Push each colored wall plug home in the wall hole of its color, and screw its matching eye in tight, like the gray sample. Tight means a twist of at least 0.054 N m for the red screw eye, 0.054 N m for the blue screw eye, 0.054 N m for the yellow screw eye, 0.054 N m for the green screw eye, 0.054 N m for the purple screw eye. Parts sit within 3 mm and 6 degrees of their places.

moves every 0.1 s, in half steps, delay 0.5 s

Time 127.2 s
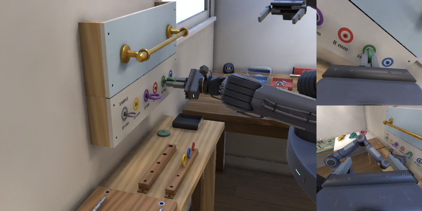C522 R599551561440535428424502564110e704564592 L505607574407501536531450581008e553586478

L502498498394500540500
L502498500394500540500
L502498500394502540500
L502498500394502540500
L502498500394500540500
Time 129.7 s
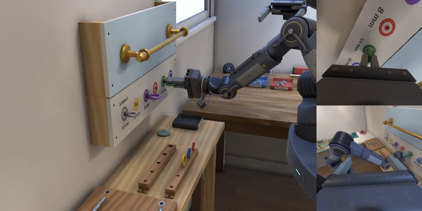C522 R599551561440535428424502564110e704564592 L505607574407500536485408463008e604554516

L502498498410500536540
L502498498481500509539
L500500498559500478500
L498500496600500462500
L500498498608500459500
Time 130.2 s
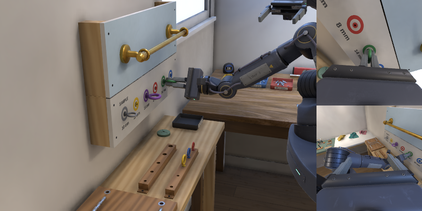C522 R599551561440535428424502564110e704564592 L504607574407501536524426563012e621565529

L500498498608500457500
L500498498606500460500
L500498498604500460500
L502498498608500459500
L502498498608500459500
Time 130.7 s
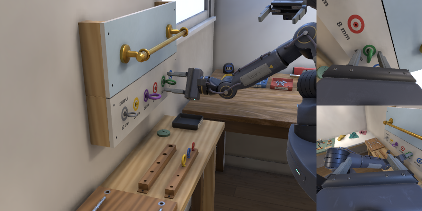C522 R599551561440535428424502564110e704564592 L505607574407500536511404528051e615560524

L502500498606502460500
L500498498604502460500
L500498498608500459500
L500500498606500460500
L500498498606502460500
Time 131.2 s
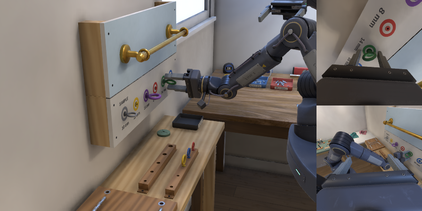C522 R599551561440535428424502564110e704564592 L505607574406500535479420443051e604554516

L502498498606502460500
L502500498604500460500
L502500498606500460500
L500498498608500459500
L502498498608500459500
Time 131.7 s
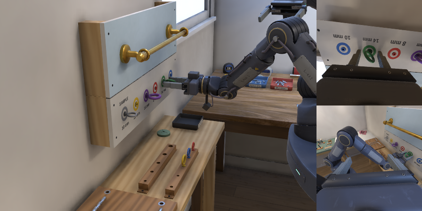C522 R599551561440535428424502564110e704564592 L504607574407500536465513407051e591553506

L502498498606500460500
L502500498606500460500
L500500498606500460500
L500498498608500461500
L500498498608500461500
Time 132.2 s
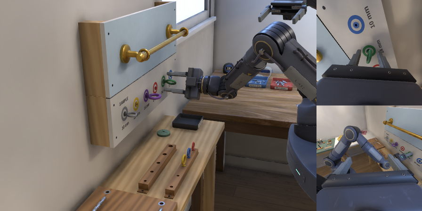C522 R599551561440535428424502564110e704564592 L505607574407500536490596473051e576557495

L502498498606500462500
L502498498608500459500
L502498498606502460500
L502498498606502462460
L502498498606500462460
